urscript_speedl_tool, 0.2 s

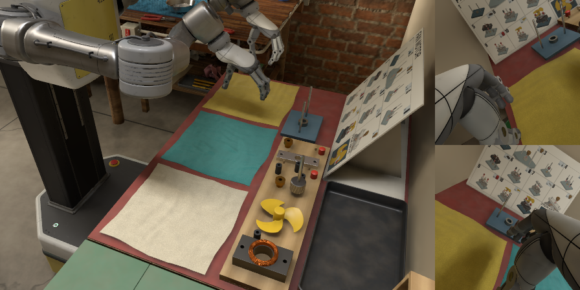R 85 579 983, 8 99 9, 91 -4 -40, 104, tips 9 -10 133, 25 112 135, 6 113 135, -11 113 131. L 155 584 1183, -3 100 -7, -92 0 39, 43, tips 14 -21 134, 25 -81 135, 6 -80 135, -11 -81 131. Base. Camera 677, 0 63 78, 100 -1 0

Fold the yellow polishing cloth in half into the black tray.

speedl(in_tool([0.018, -0.039, 0.019, 0.05, -0.15, -0.08]), a=5) # right
rq_move(0) # right
set_thumb([0.000, 0.000, 0.000]) # right
set_index([0.000, 0.000, 0.000]) # right
set_middle([0.000, 0.000, 0.000]) # right
set_ring([0.000, 0.000, 0.000]) # right
speedl(in_tool([0.000, 0.000, 0.000, 0.00, 0.00, 0.00]), a=5) # left
rq_move(149) # left
set_thumb([0.000, 0.000, 0.000]) # left
set_index([0.000, 0.000, 0.000]) # left
set_middle([0.000, 0.000, 0.000]) # left
set_ring([0.000, 0.000, 0.000]) # left
set_base([0.000, 0.000, 0.00])
